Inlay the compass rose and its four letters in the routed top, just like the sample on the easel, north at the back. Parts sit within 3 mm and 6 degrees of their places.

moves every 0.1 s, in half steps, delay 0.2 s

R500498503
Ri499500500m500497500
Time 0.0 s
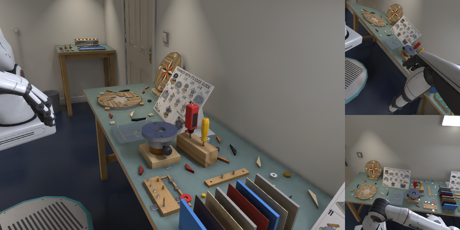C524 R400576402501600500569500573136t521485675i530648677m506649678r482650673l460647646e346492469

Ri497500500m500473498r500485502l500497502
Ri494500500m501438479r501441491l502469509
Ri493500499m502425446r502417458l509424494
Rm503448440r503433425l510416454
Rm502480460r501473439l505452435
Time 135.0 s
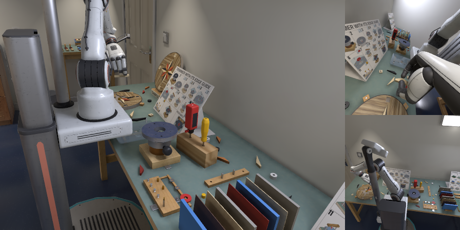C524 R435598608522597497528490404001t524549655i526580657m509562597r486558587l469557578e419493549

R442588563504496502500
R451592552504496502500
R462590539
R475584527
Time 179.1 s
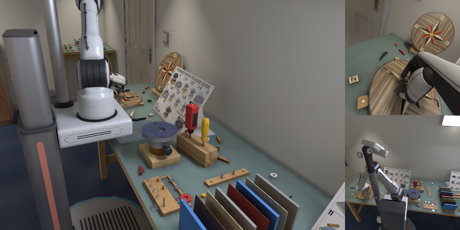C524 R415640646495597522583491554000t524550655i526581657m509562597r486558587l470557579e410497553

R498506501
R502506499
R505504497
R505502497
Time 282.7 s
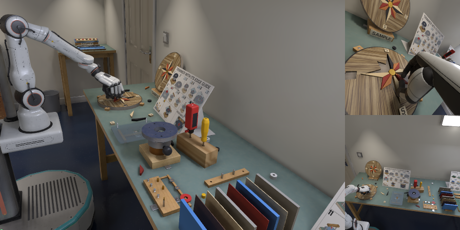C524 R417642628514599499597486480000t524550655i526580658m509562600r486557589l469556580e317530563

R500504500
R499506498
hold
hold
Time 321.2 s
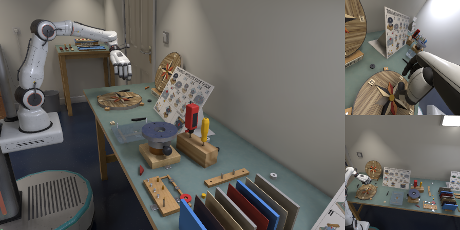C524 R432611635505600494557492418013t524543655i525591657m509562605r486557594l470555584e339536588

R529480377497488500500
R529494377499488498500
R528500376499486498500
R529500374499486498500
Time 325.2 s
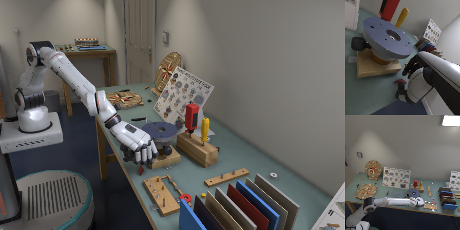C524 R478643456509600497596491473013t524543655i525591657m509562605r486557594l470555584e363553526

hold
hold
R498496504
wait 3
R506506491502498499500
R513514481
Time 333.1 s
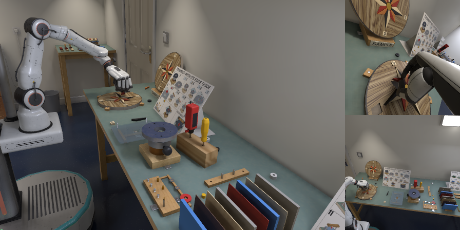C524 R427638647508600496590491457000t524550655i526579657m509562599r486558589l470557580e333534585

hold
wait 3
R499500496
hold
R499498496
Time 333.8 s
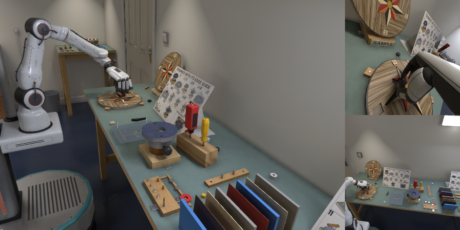C524 R427640647508600496590491457000t524550655i526579657m509562599r486558589l470557580e334534585

hold
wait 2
R499504496504502499500
R498508494507502500500
R498508494
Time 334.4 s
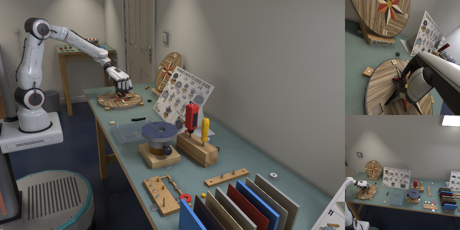C524 R427640647508600496590491457000t524550655i526579657m509562599r486558589l470557580e333534585

R499506496502500499500
R501506494
R500502493
R500502493
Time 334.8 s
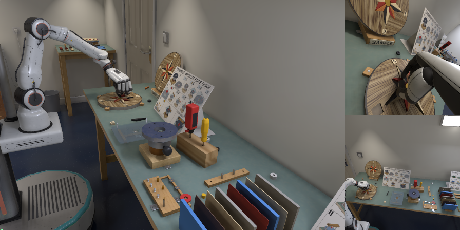C524 R427642646508600499590492456000t524550655i526579657m509562599r486558589l470557580e333534584

R499504496
R499506498
R499498498
hold
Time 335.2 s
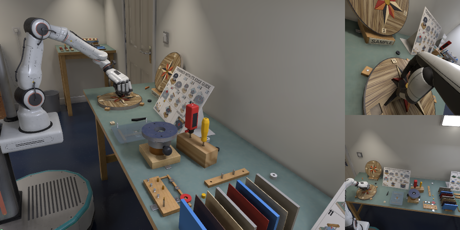C524 R427643646509600499590492456000t524550655i526579657m509562599r486558589l470557580e333534584

hold
hold
hold
hold
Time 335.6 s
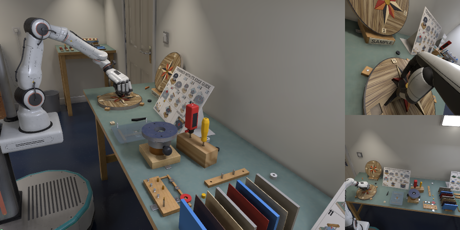C524 R427643646509600499590492456000t524550654i526579657m509562599r486558589l470557580e333534584

hold
R499496498
R499494498
R498492501
R498492504499500498500
R498498504
R498504501499500498500
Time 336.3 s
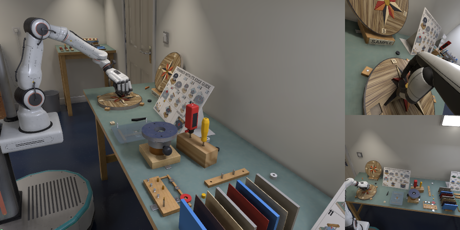C524 R427642646509600499589492456000t524550654i526579657m509562599r486558589l470557580e333533584

R499504496
R500502493
R500502493
R499504496
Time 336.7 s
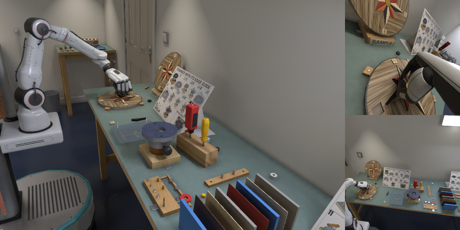C524 R427642646510600498589490456000t524550654i526579657m509562599r486558589l470557580e333534585

R500506497
R499498498
R498498497
hold
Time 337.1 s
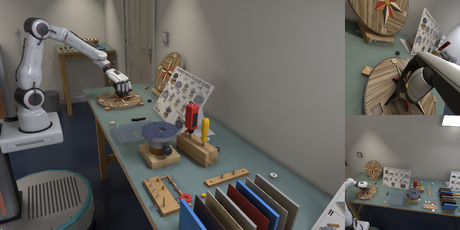C524 R427643646510600499589491456000t524550654i526580658m509562599r486558589l470557580e333534584

hold
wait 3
R499496498
R499494498
R498492501
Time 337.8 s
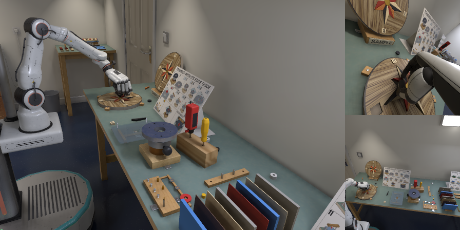C524 R427643646510600498589491456000t524550654i526580657m509562599r486558589l470557580e333534584

R501492504
R501498504
R500504500
R499504496
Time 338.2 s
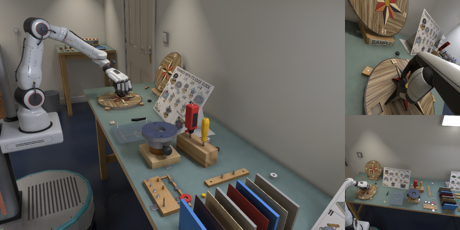C524 R427641646510600498589491456000t524550654i526579657m509562599r486558589l470557580e333534584

R500502493
R500502493
R499504496
R500506497
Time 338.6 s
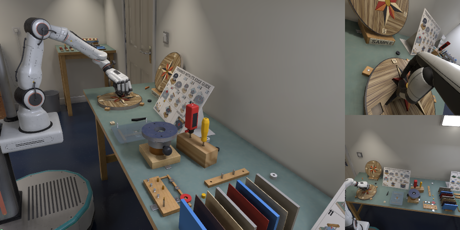C524 R427642646510600498589491456000t524550654i526579657m509562599r486558589l470557580e333534584

R499498498
hold
hold
hold
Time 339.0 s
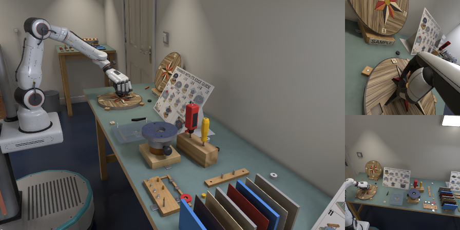C524 R427643646509600499589491456000t524550654i526580658m509562599r486558589l470557580e333534584

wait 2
R498500497500502500500t500501500
Ri500499499
Rt500499500i500501500
hold
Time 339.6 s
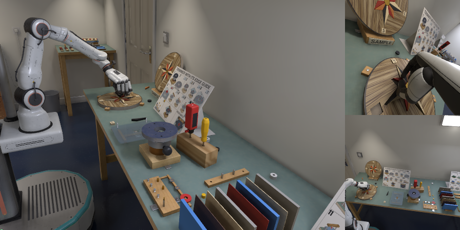C524 R427643646510600498589491455000t524550654i526580657m509562599r486558589l470557580e333534584

R499500498500498500500t500497500i500502500
R499498498t500496500i500503500
R500494497t500493501i499506500m500500501r500500501
R502488499t500491501i499508500m500500503r500500503l500499502
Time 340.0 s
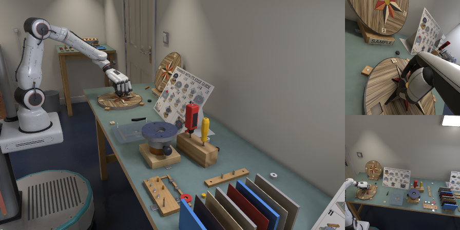C524 R426643646509600498589491456001t524549654i526581657m509562599r486558589l470557580e333534584

R504482509i499506499
R510480525t500499500m499500503r500500503l500500502
R520486547500498500500t500503500m499500503l500500502
R529494565500496500500r500500502l500500502
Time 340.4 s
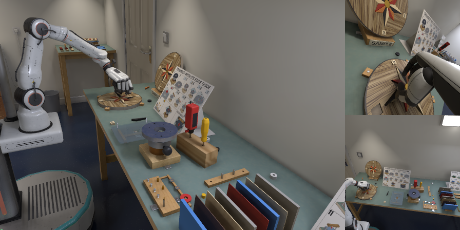C524 R427640647510600498589491456014t524540655i525589657m509562602r486557591l470556582e333534584

R536498582500494500500m500500502
R542498598500494500500
R546498607500494500500
R550500614500492500500
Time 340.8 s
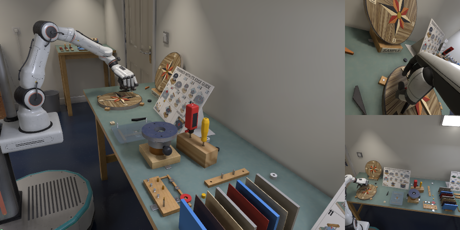C524 R434639663509600498591491459011t524543655i525590657m509562605r486557594l469556584e339538594

R549500612502492499500
R547498609503492500500
R543496599
R540496589503494498500
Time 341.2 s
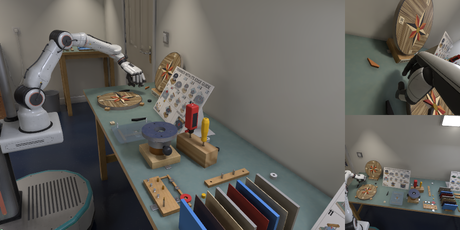C524 R444639688508600497593491464011t524543655i525590657m509562605r486557594l469556584e350551611

R535498578503494498500
R530500567502494499500
R525506553
R516512537
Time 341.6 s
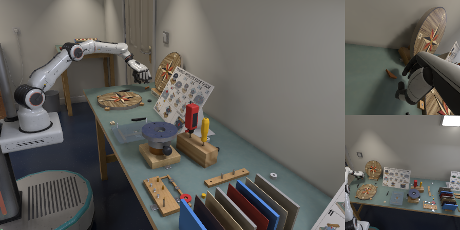C524 R452639707507600497594492467011t524543655i525590657m509562605r486557594l469556584e358569626

R512512524503498498500
R508512514
R505508507
hold
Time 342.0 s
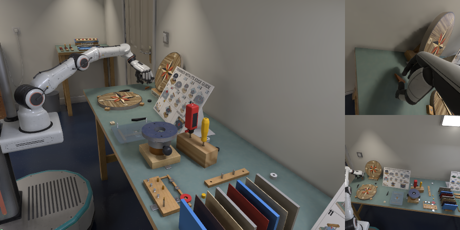C524 R455642714508600497595492469011t524543655i525590657m509562605r486557594l469556584e362585634

R499498498
hold
hold
R499490496500498500500
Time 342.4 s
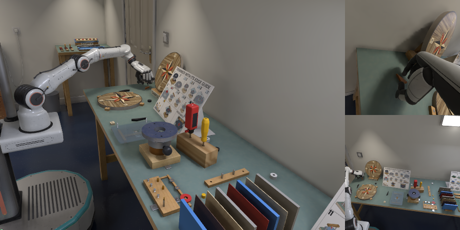C524 R456643715508600498595492469011t524543655i525590657m509562605r486557594l469556584e362587634

R498484494
R495482489500496500500
R490488482501494502500
R486486473501488502500
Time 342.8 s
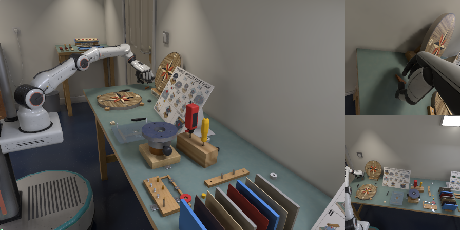C524 R455641715508600498595492470011t524543655i525590657m509562605r486557594l469556584e362586634

R483488465501484502500
R476490456502480503500
R470494450501476504500
R464496442501472504500
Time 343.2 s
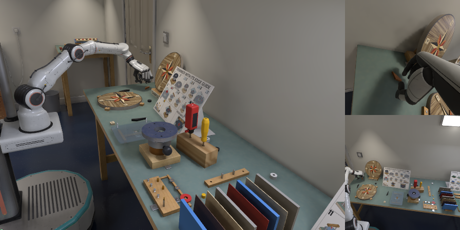C524 R452640709507600499598493480011t524543655i525590657m509562605r486557594l469556584e359571627

R459498431502468506500
R457498421500466507500
R449498414499460508500
R445500407499454508500
